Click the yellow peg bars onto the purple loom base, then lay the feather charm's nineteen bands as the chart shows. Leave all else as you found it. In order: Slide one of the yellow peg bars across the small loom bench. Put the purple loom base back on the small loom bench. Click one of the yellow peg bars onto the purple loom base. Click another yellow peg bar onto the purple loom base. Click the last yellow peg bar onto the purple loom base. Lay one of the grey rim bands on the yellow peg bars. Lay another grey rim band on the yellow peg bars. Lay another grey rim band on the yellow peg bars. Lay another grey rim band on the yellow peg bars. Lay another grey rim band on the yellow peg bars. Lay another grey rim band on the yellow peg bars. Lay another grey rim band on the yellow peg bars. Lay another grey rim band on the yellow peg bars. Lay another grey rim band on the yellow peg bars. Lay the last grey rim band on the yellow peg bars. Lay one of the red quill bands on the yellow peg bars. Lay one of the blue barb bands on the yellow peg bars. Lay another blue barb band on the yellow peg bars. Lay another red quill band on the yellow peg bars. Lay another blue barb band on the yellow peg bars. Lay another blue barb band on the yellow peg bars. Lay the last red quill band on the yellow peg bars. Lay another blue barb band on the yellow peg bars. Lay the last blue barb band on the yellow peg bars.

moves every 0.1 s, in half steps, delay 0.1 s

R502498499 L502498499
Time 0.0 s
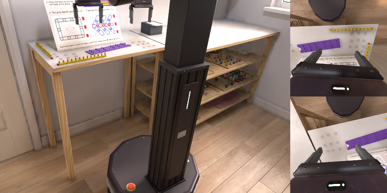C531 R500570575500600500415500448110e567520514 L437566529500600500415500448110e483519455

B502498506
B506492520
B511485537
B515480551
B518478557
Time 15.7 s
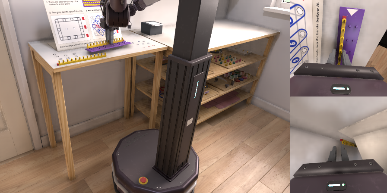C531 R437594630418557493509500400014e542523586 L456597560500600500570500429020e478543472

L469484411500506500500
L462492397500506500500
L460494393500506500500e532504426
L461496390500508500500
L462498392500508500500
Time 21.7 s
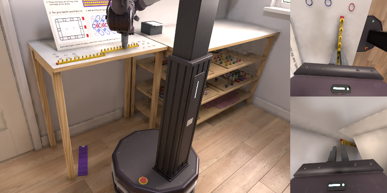C531 R437594630418557493509500400014e542523586 L481603555500600500564500423009e482545464

L502510496
L501508497500500500517
hold
hold
hold
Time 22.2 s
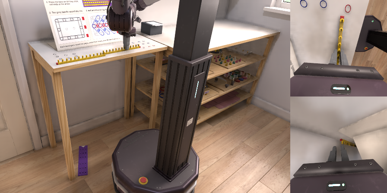C531 R437594630418557493509500400014e542523586 L482604555500600500564500423009e482545465

hold
hold
R504496495 L499496498
R511496495500502500500 L499488498
R522494498501506497500 L499474498
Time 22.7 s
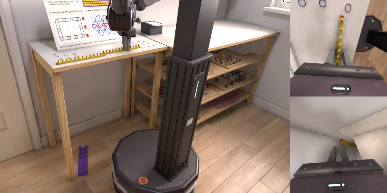C531 R438594630418557493508500400014e544524585 L482605555500600499564500423026e482545465

R538492500501510497500 L497462492
R547488499501512497500 L496454482501500502540
R551488499501514497500 L486462459500500500540
R549488500501514497500 L476474438500500500540
R551488499500514496500 L465486421500500500540e507500428
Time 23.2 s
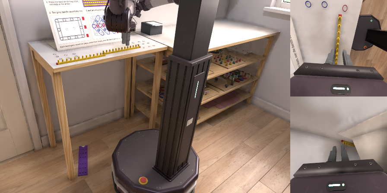C531 R449592631419559502498500400014e561531580 L479595549500600500564500423026e480545456

R549488500500514496500 L461492411500500500540e515496418
R550490497501516497500 L461496407500500500540e515490418
R552488493499518498536 L461496407500500500531
R558486488497520495500 L461494407
R559486478499522494500 L462494408
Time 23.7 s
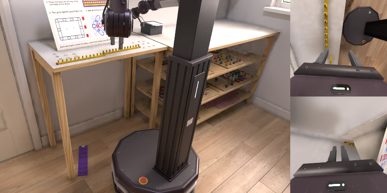C531 R463589630423562514482499402014e577534572 L469593525500600501564501423066e485541433

R563486468500526493500 L464496412
R565484460497530492500 L468496421
R567482456497532492500 L477496444
R569482455497530492500 L486498466
R569480455496528493500 L492500484
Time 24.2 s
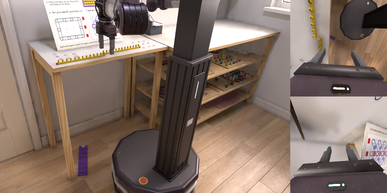C531 R482585620434568532456500410050e596534557 L460592505500600501563501423085e496535421

R569478455497526495500
R568476453497524495500
R568474453497520495500
R564474456498518497500
R562476459500516496500
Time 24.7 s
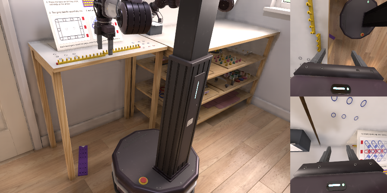C531 R501578608446572543437499422050e611526542 L460592504500600500564501423085e496535421

R552480466500514496500
R540484473498510497500
R528490480499508498500
R516494488
R507496493500502500500
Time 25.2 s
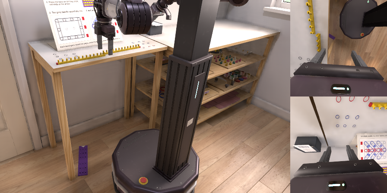C531 R512574600453574547429500429050e618519534 L460592504500600500564501423085e496535421

hold
hold
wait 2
R500500500
R500502500
hold
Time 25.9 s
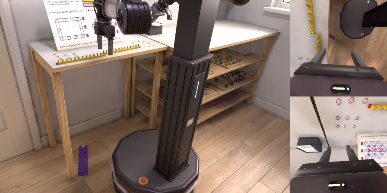C531 R512574600453574547429500430050e618519534 L460592504500600500564501423085e496535421

hold
R499498498
hold
B496502500
B485507500
B471514499
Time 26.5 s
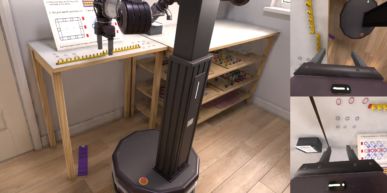C531 R513575599453575547429500430050e619520531 L460592502500600500564500423085e497535418

B460518499
B456520500
B461518500
B472513499
B488505500
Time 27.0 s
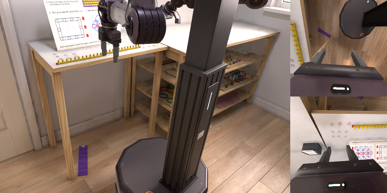C531 R522573575453574548429500430050e627520510 L469592479499600501563502423085e505535397

hold
hold
hold
hold
hold
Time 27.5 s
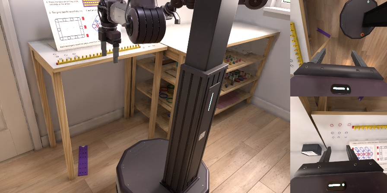C531 R521574577453574547429500430050e627520510 L469592481500600500563500423085e505535397

hold
hold
hold
hold
R520506490498500497500 L494500494500514500500
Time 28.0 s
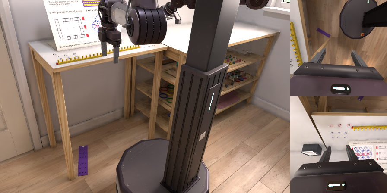C531 R521574577453574547429500430050e627520510 L469592480500600500563501423085e505535397

R547512481493500493500 L489500490500530500500
R575520470487500487500 L482500485500546500500
R595528463482500483500 L476500484500558500500
R604532459481500481500 L472500485500564500500
R607532460481500481500e516458446 L471502483500564500500
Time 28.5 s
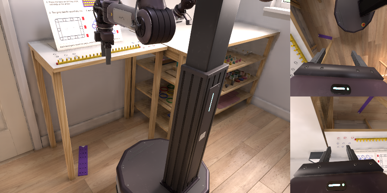C531 R542581568463585537429500430050e636507504 L463592477500600500523500403085e512535401

R605532461480500479500e494484422 L471502483500564500500
R604532459480500479500e478500419 L472502482500566500500
R606532458480500479500e473504425 L470502481500566500500
R607532457480500479500e467510436 L471502483500564500500
R607532460480500479500e464516445 L472500485498564501500
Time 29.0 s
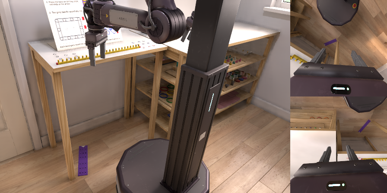C531 R572589557480596521429500429050e630505483 L455593473501600501462501408085e520536411

R605532461481500481500e460522454 L471500483498566501500
R601530461481500481500e459528464 L471502483500566500500
R595528463481500481500e462532476 L471502483500564500500
R577524469486500485500e480516491 L472500485500562500500e496506521
R560518475488500488500e501500502 L474502485500560500500e493504507
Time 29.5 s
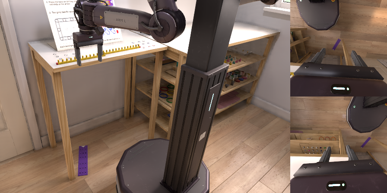C531 R598597547496600504429500429050e621510474 L447593468501600500415501447085e521538420

R541512482492500491500 L477502486500550500500e492504503
R524506490494500494500 L481500488501540502500e493504500
R511502495 L486500492499528503500e494502499
L492500495498516501500e493500497
L496500498500508500500e496500498
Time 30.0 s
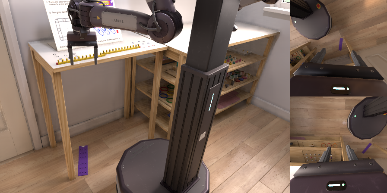C531 R605599545500600500429500429050e623509475 L443594466500600500402500478085e519539420

hold
hold
hold
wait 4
R499502498 L499502498
R499506498 L499508498
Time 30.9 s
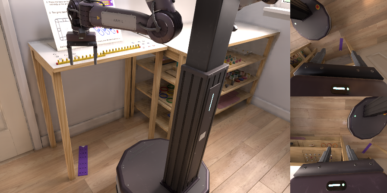C531 R605599545500600500429500429050e623510475 L443594466500600500402500480085e519539420

R500512500e499512498 L500514500e497514499
R500518500e501522497 L500520500e500524500
R499524498e501528497 L499524498e501530502
R499530498e502530499 L499530498e501534502
R500536500e500536500 L500538500e500538500
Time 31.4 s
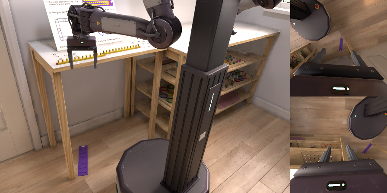C531 R605605545500600500429500430050e623516475 L443600466500600500402500480085e519545420

R500542500e499540498 L500542500e499540498
R499548498e496542498 L499548498e498540497
R499548498e497542499 L499550498e498540497
R500540500e499538498 L499542498e499540498
R500536500e502538499 L500536500e500540500
